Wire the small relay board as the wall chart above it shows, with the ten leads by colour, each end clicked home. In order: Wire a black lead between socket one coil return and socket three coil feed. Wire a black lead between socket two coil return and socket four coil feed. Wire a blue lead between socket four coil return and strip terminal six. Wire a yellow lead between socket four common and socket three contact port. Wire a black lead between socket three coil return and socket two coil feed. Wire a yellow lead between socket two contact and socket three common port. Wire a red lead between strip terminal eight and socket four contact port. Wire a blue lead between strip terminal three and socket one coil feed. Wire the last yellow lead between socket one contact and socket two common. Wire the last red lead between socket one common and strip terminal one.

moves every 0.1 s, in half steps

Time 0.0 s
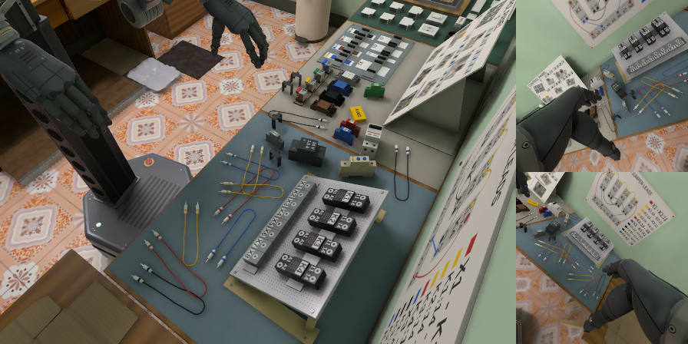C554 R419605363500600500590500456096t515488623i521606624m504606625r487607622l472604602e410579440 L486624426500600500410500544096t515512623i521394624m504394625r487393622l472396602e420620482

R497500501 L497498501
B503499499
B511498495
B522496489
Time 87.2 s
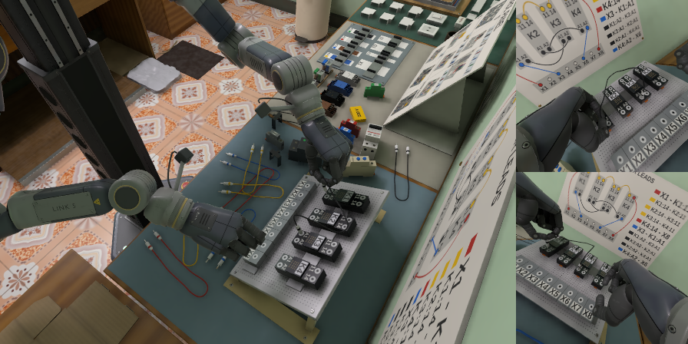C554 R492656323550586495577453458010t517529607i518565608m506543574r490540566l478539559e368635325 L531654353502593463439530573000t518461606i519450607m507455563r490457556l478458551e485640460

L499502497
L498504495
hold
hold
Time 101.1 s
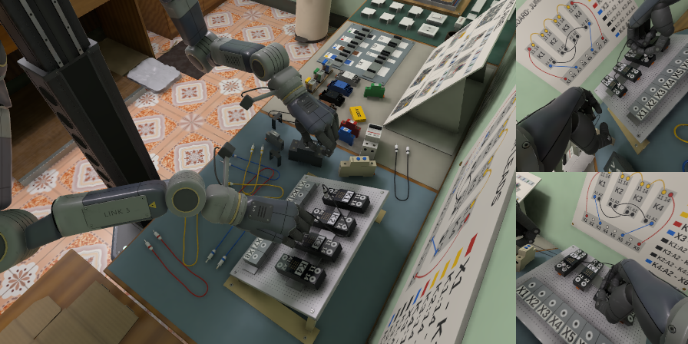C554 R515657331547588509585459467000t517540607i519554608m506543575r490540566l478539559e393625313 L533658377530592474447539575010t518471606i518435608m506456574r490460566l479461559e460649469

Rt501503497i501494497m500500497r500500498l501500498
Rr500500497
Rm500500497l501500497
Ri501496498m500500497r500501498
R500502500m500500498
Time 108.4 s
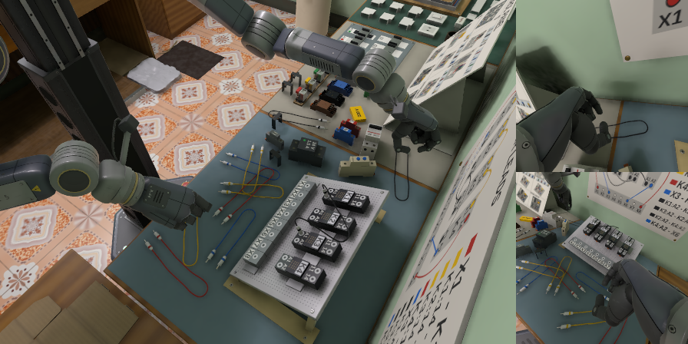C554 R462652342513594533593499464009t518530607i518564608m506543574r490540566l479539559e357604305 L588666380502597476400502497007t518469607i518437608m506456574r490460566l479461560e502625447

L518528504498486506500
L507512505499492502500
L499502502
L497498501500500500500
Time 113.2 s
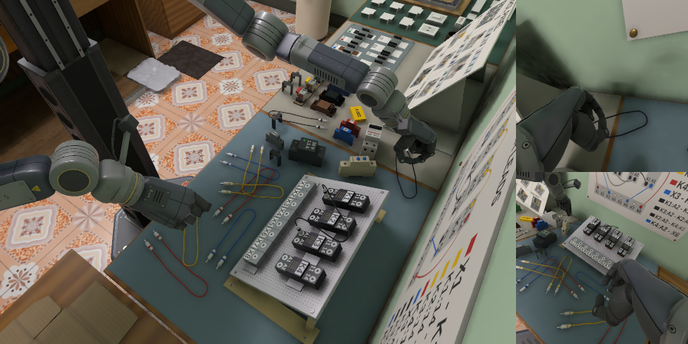C554 R461652342513594533593499464009t518530607i518564608m506543574r490540566l479539559e357604305 L591673381501597475400500494000t518461606i519449608m507456566r490458559l478459554e503623444

L497396501497512501500l501500501
L497392501497514501500
L497392501499516502500e526464510
L498390499499516502500e529456508
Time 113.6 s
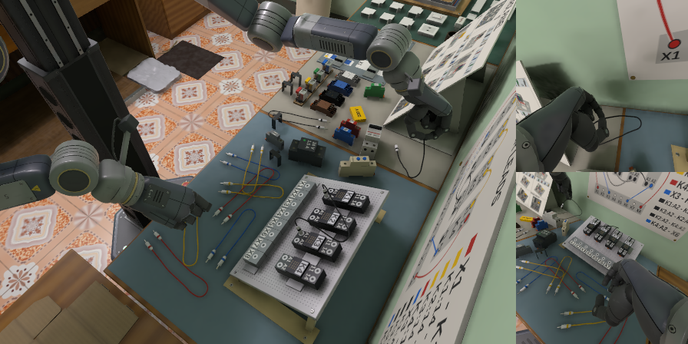C554 R461652343513594533593499464009t518530607i518564608m506543574r490540566l479539559e357604305 L590651381498596474400499505000t518460606i519449608m507456567r490459560l479459554e507618447

L498390499497514501500
L496392501497514501500
L496392501498514499500
L495392502497516501500
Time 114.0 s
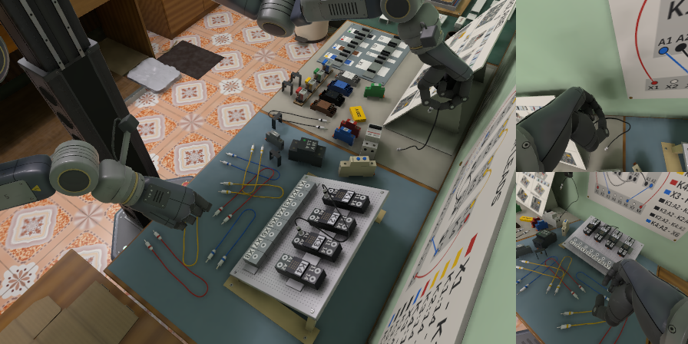C554 R462652342513594533593499464009t518530607i518564608m506543574r490540566l479539559e357604305 L590627380495596473401499515000t518460606i519449608m507456567r490459560l479459554e512609447

L490394503499516502500
L478396507499516502500
L461402514497518501500e515460512
L445414523497518501500e508478526
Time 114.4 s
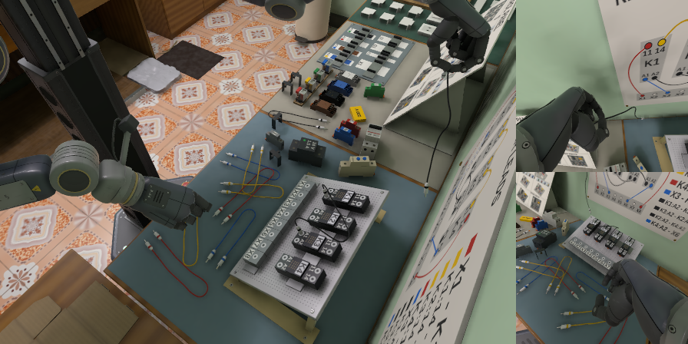C554 R462652342513594533593499464009t518530607i518564608m506543574r490540566l479539559e357604305 L585605381491596473404499528000t518460606i519449608m507456567r490459560l479459554e516598448

L430430530497518501500
L415448535497518501500
L405468538497518501500i501504498
L401482539499516502500t500497498
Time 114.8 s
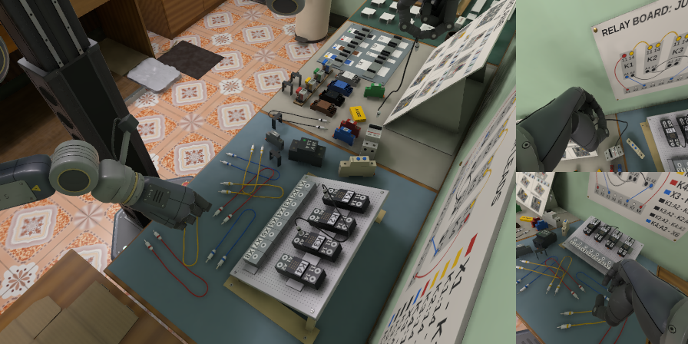C554 R461652343513594533593499464009t518530607i518564608m506543574r490540566l479539559e357604305 L568593388487595472408500540000t518460607i519449608m507456567r490459560l479459554e516601455

L400490540499516504500t500496498i501505497m500499499r500500499l500500499e487534531
L398492540499516504500m500499498r499499498e488528534
L397492537499514502500l500500498e489516549
L396494528497516501500m500500498e490502562
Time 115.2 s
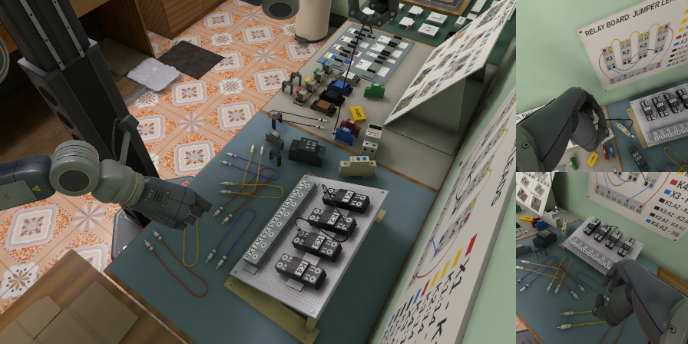C554 R462652343513594533593499464009t518530607i518564608m506543574r490540566l479539559e357604305 L546590396484595473413500550000t518460607i519449608m507455566r490458559l479459553e513606463

L394498517497516503500r500499499e491492567
L393500502499516504500e496480558
L394500487499518504500e499470551
L396502471499518504500e504460542
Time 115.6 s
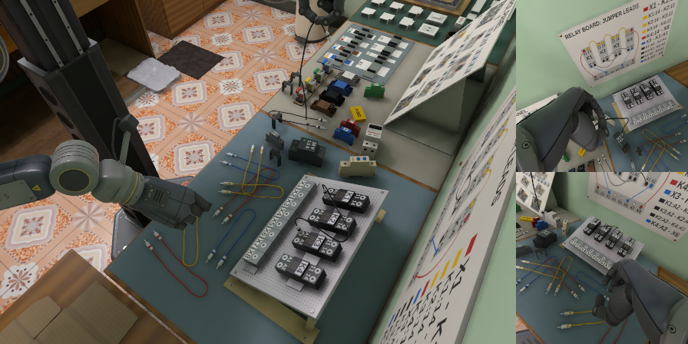C554 R461652343513594533593499464009t518530607i518564608m506543574r490540566l479539559e357604305 L523590397480595474420500561000t518460607i519449608m507456565r490457558l478459552e512602476

L400506459497516503500e507454522
L405508446497516503500e515466488
L410508438497516503500r500500499e519476458
L418508434497514503500l500499500e520486439
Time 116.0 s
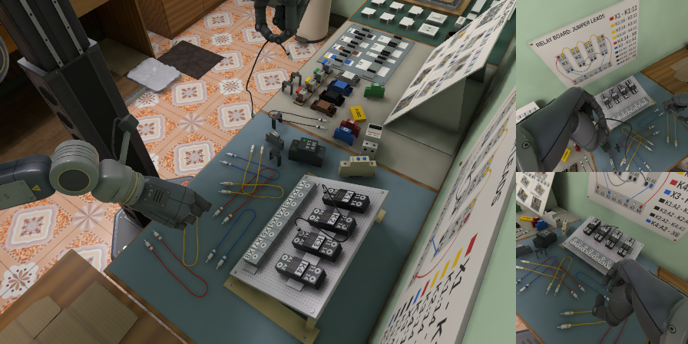C554 R461652343513594533593499464009t518530607i518564608m506543574r490540566l479539559e357604305 L503592386476594476428500570000t518460607i519449608m507456565r490457558l479459552e515594474

L425508437497512501500e518486434
L433506444497512501500t500497498i501504497r500500501
L442504454497510501500i501503498m500500502r500501502l501501501
L455504467499508502500l501501502
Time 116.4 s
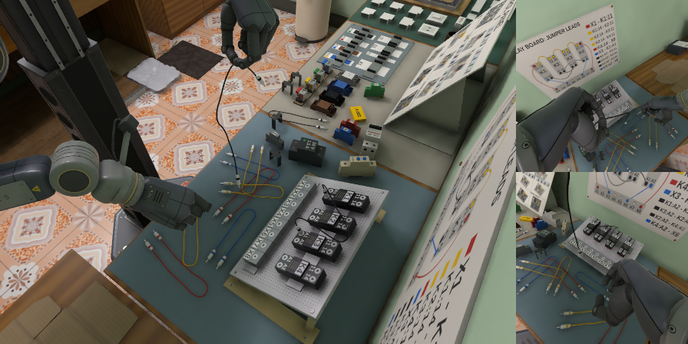C554 R461652342513594533593499464009t518530607i518564608m506543574r490540566l479539559e357604305 L489594374473594477435500576000t518461606i519449608m507456565r490458558l478459553e518591461

L466502475499506502500m500500503r500501502
L478502484
L488500491498502499500
L494498498
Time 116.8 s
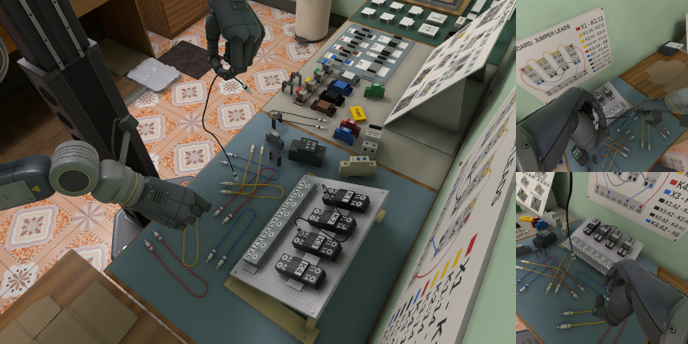C554 R461652342513594533593499464009t518530607i518564608m506543574r490540566l479539559e357604305 L483594369472593478437500578000t518461606i520449608m507456568r490459560l479460554e518590455

hold
hold
hold
hold
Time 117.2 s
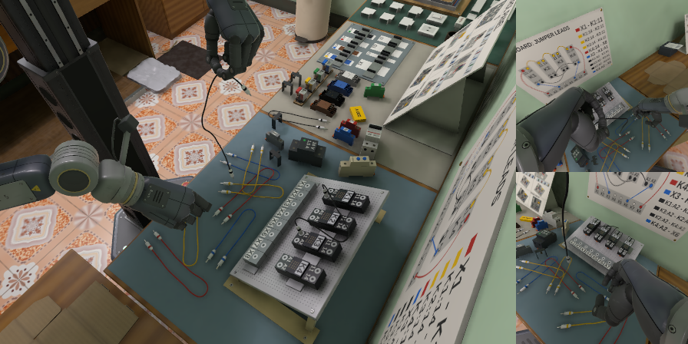C554 R461652342513594533593499464009t518530607i518564608m506543574r490540566l479539559e357604305 L483594369472593477437500578000t518461606i520449608m507456568r490459560l479460554e518590455

Ll500500501
hold
hold
L497500503
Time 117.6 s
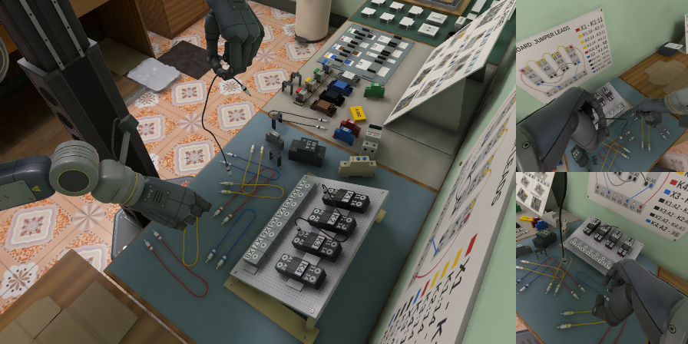C554 R461652342513594533593499464009t518530607i518564608m506543574r490540566l479539559e357604305 L483594369472593477437500578000t518461606i520449608m507456568r490459560l478460555e518590455

hold
hold
hold
hold
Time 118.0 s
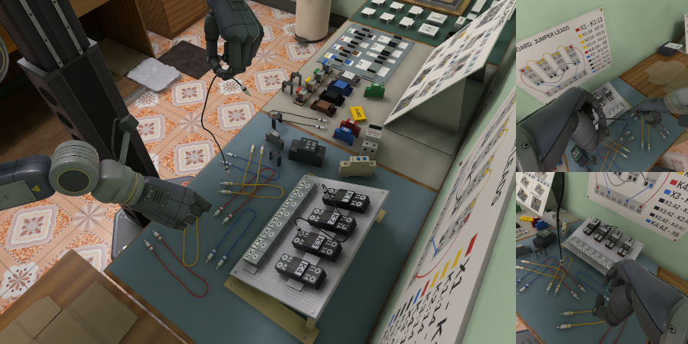C554 R461652342513594533593499464009t518530607i518564608m506543574r490540566l479539559e357604305 L483594369472593477437500578000t518461606i520449608m507456568r490459560l478460555e518591455

hold
hold
hold
hold
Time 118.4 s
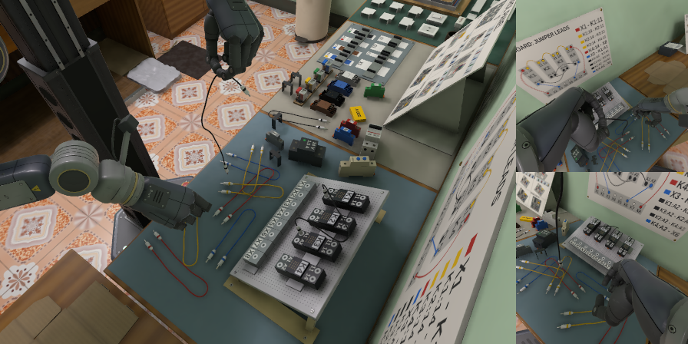C554 R461652342513594533593499464009t518530607i518564608m506543574r490540566l479539559e357604305 L483594369472593477437500578000t518461606i520449608m507456568r490459560l478460555e518591455

hold
hold
hold
hold
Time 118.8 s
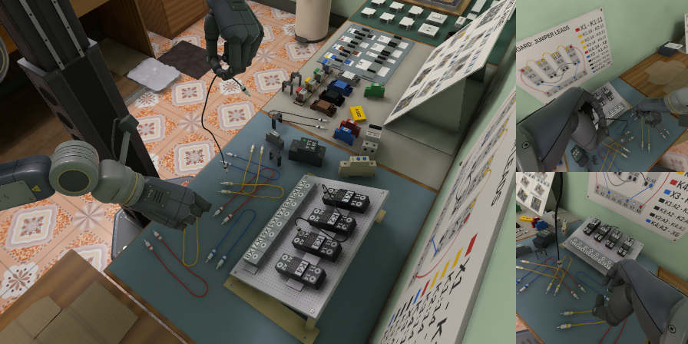C554 R461652342513594533593499464009t518530607i518564608m506543574r490540566l479539559e357604305 L483594369472593477437500578000t518461606i520449608m507456568r490459560l478460555e518591455

hold
hold
R513498522501500498500
R531498543499500496500
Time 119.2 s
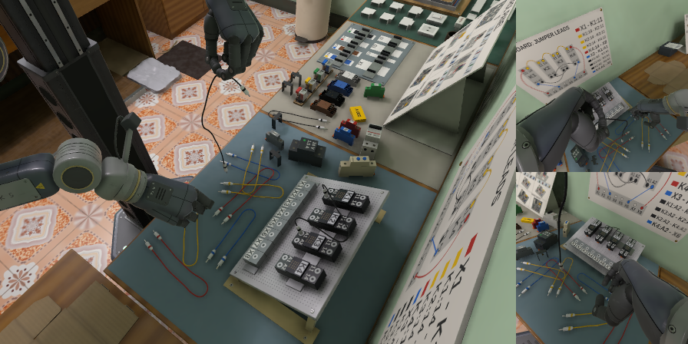C554 R464652345514593533593499464009t518530607i518564608m506543574r490540566l479539559e358605305 L483594369472593477437500578000t518461606i520449608m507456568r490459560l478460555e518590455

R545498563499500496500
R551496572498500495500
R546496566498500495500e578544509
R536496553498500495500e562530510
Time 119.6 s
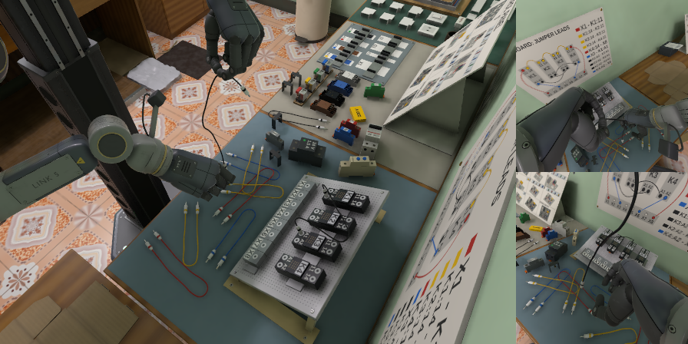C554 R474651359517593532593495464009t518530607i518564608m506543574r490540566l479539559e374616306 L483594369472593477437500578000t518461606i520449608m507456568r490459560l478460555e518590455

R521498542499500496500e545522510
R514498533
R511498527
R508498526
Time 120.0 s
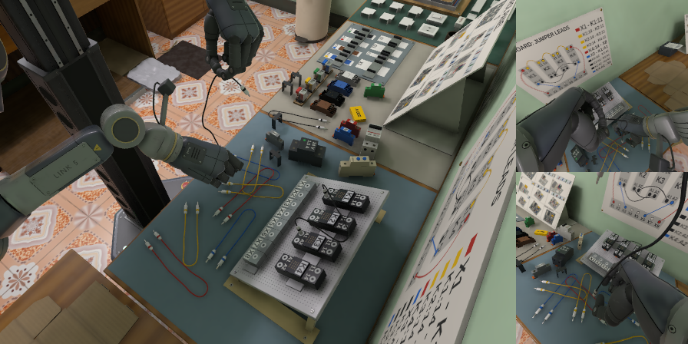C554 R477651366519593532593494464009t518530607i518564608m506543574r490540566l479539559e383620309 L483594369472593477437500578000t518461606i520449608m507456568r490459560l478460555e518591455

R505500517
hold
hold
R497498501
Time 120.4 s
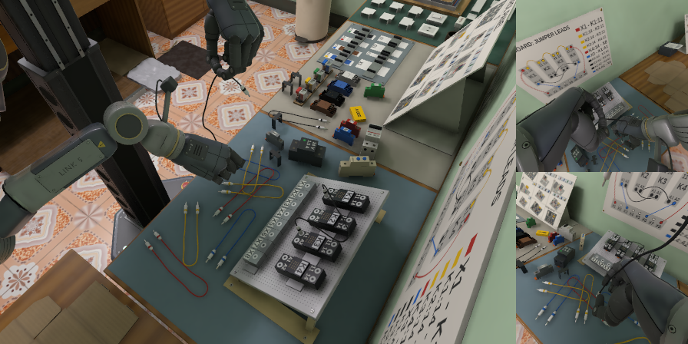C554 R478651367519593532593493464009t518530607i518564608m506543574r490540566l479539559e385621309 L483594369472593477437500578000t518461606i520449608m507456568r490459560l478460555e518591455

hold
R497500503
R496504505t500504500i501496500
R496502505t500505500i501495500
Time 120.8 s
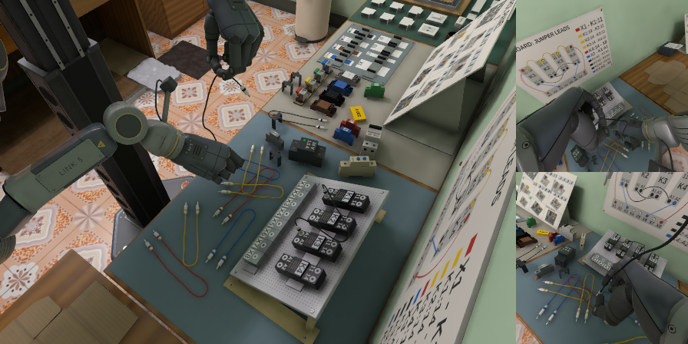C554 R478652368519593532593493464007t518531607i518563608m506543574r490540566l479539559e385622310 L483594369472593477437500578000t518461606i520449608m507456568r490459560l478460555e518591455

Ri501495500
Ri500495500
Ri500495500
Rt500501500i501495500
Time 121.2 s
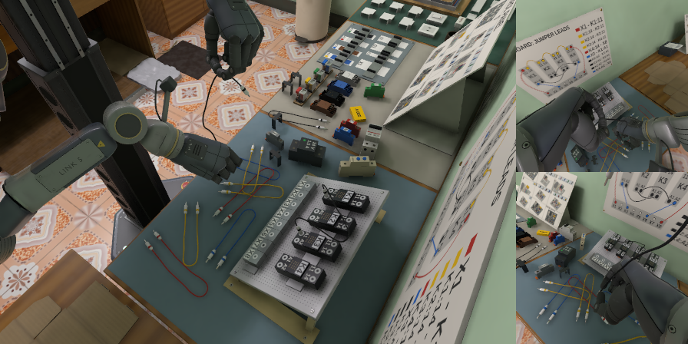C554 R478652368519593532593493464000t518535607i518556608m506543574r490540566l479539559e385622310 L483594369472593477437500578000t518461606i520449608m507456568r490459560l478460555e518591455

Rt500502500i501495500
Rt500503499i501495499
Rt500504499i500495499
Ri500495499
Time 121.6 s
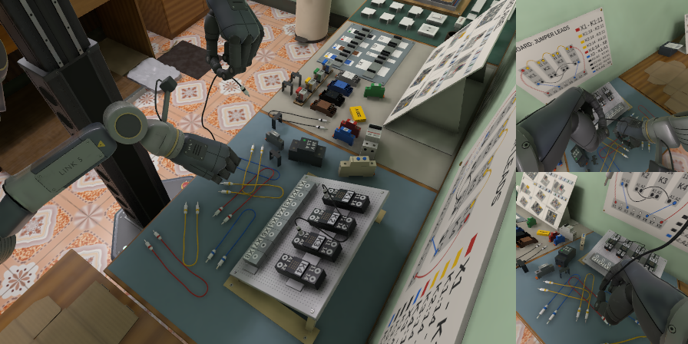C554 R478652368519593532593493464000t518537607i519551608m506543574r490540566l479539559e385622310 L483594369472593477437500578000t518461606i520449608m507456568r490459560l478460555e518591455

Rt500504500
Rt500505500
hold
Rt500503498i501497498
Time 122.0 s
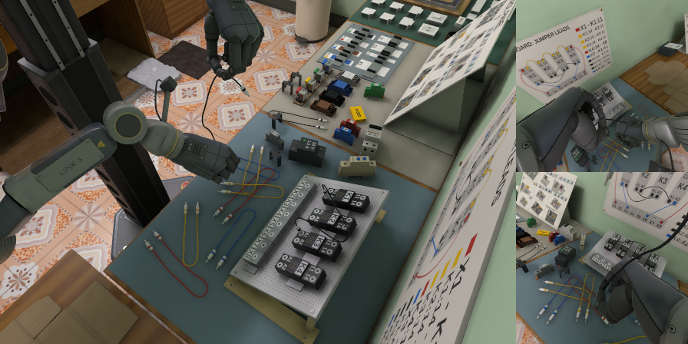C554 R478652368519593532593493464000t518539608i519551609m506543574r490540566l479539559e385622310 L483594369472593477437500578000t518461606i520449608m507456568r490459560l478460555e518591455

Rt501506496i502493495m500500498r500500498l500500498
Rt501510493i502490492m500500497r500500497
Rt501511493i501489492m500500497l501500497
Ri499490493m500500497r500500497
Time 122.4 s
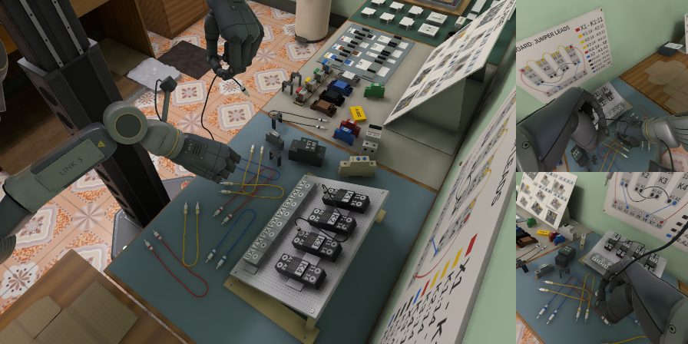C554 R478652368519593532593493464000t518539607i520550608m506543571r490540564l479539557e385622310 L483594369472593477437500578000t518461606i520449608m507456568r490459560l478460555e518591455

Rm500500497r500500497l501501498
Rt501510494m500500497l500500498
Rm500500497r500500497l500500498
Rm500500497l500500498
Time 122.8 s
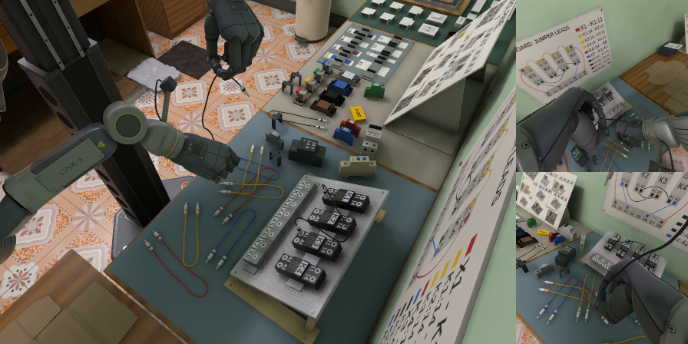C554 R478652368519593532593493464000t518539607i520550608m507543567r490540560l479540554e385622310 L483594369472593477437500578000t518461606i520449608m507456568r490459560l478460555e518591455

Rm500500497r500500497l500501498
Rm500500497r500501497l500501498
Rl500501498
R498496499m500501498 L499500502
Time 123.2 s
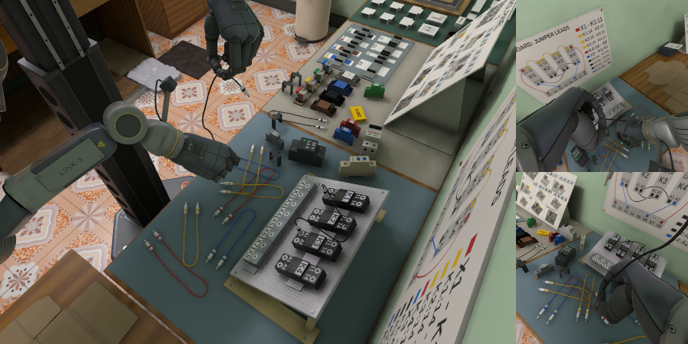C554 R478651368519593532593493464000t518539607i520550608m507543564r490541557l479541552e385622310 L483594369472593477437500578000t518461606i520449608m507456568r490459560l478460555e518591455

R492478493r499501499l500501499 L504510508
R486454484499500502500 L507522515500498500500
R482430474501500503500m500501499e498456471 L511534523
R477414468501500503500r500501499e495444466 L513542528500496500500e487538546
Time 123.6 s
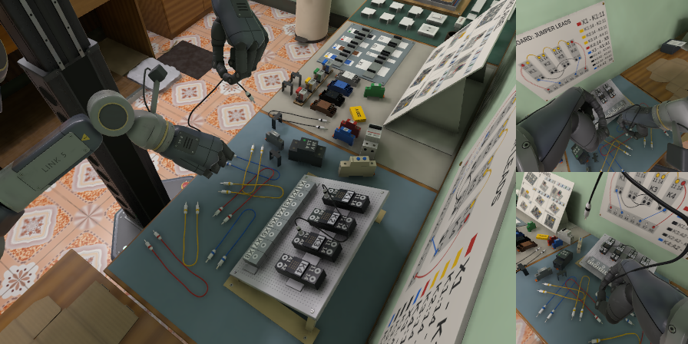C554 R475640363518593532593495464000t518539607i520550608m507545563r490542557l478542551e384617306 L486600373472593477436500577000t518461606i520449608m507456568r490459560l478460555e517595459

R476406468e494440468 L515550529e482544551
R479402471501500503500r500501499e500440470 L511556527500496500500e474550548
R485400476501500504500e512436472 L504560518500496500500e473550539
R491398484e522432474 L499560508500496500500
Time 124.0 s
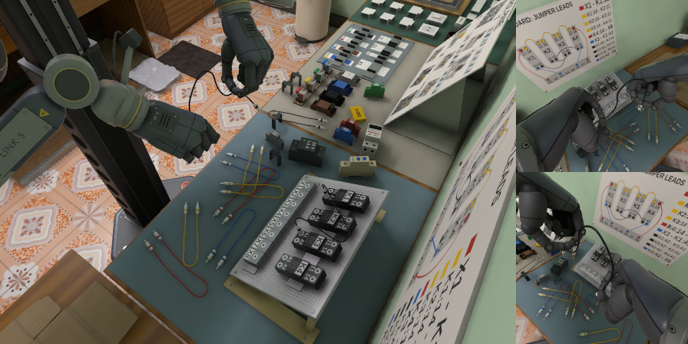C554 R471619357516593532593497464000t518539607i520550608m506545562r490543556l478542551e384603300 L488612377473593476434500575000t518461606i520449608m507456568r490459560l478460555e512606470

R498398495501500503500e533430478 L492556497500496500500
R501398503501500503500e545426487 L487548489501496498500
R505404508501500503500e548430492 L486540486501496498500
R509414512501500503500e546434497 L485534488500496500500
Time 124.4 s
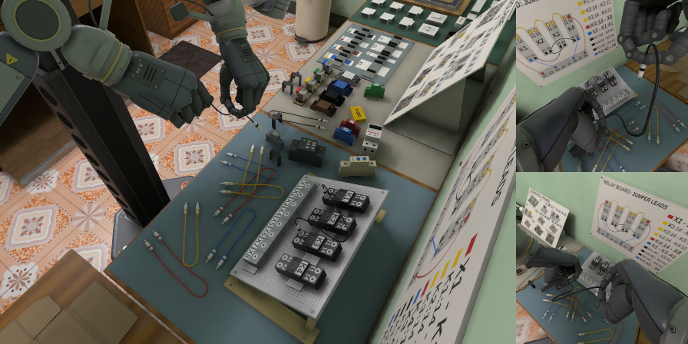C554 R472597357514593533593498464000t518539607i520550608m506545562r490543556l478542551e393587296 L485623375474593476432500573000t518461606i520449608m507456568r490459560l478460555e509613471

R507430511 L486528491
R505444508 L489522494
R502460505501500503500 L491518495
R501474504 L493512495500498500500
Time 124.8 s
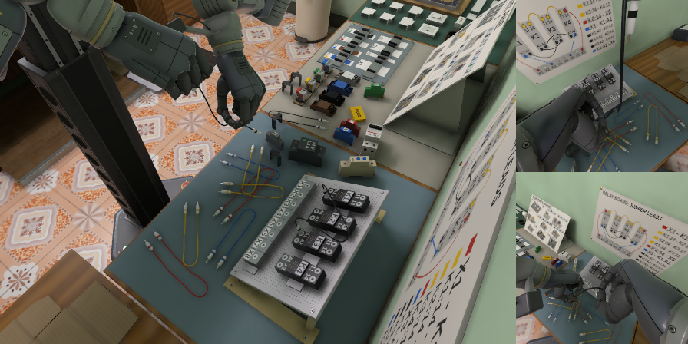C554 R473586359513593533593500464000t518539607i520550608m506545562r490543556l478542551e399578297 L484628373474593475431500573000t518461606i520449608m507456568r490459560l478460555e507616470

R499488502
R499496502
hold
hold
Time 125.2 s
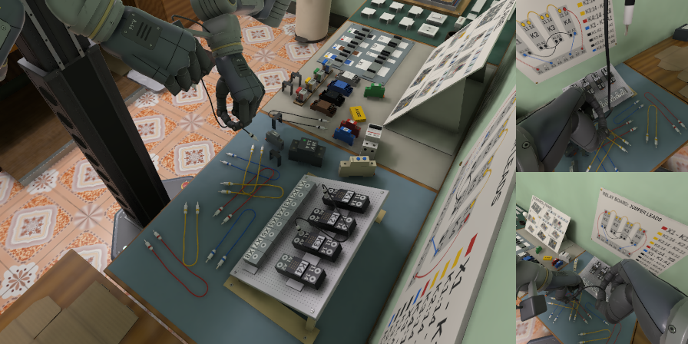C554 R473585359513593533593500464000t518539607i520550608m506545562r490543556l478542551e400577297 L483628373474593475431500572000t518461606i520449608m507456568r490459560l478460555e507616469

hold
hold
hold
hold
